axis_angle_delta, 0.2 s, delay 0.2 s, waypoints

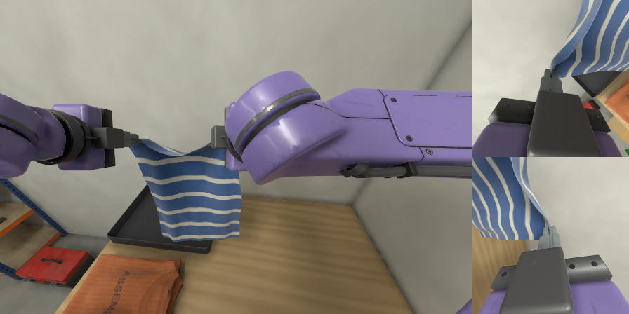R 432 -53 1402, 87 10 -49, 49 -9 86, 2. L 478 161 1397, 85 -16 -50, -49 9 -87, 2. Base. Head -10 35. Camera 139 -15 1564, 81 -14 -58, -17 -98 0

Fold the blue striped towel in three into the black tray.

right position: -0.3 0.0 0.2; rotation: -0.01 -0.99 -0.13 0.8; gripper: 0.5
left position: -0.3 0.0 0.0; rotation: -0.07 -0.89 -0.45 0.5; gripper: 0.3
base: 1.7 -0.1 -4.8
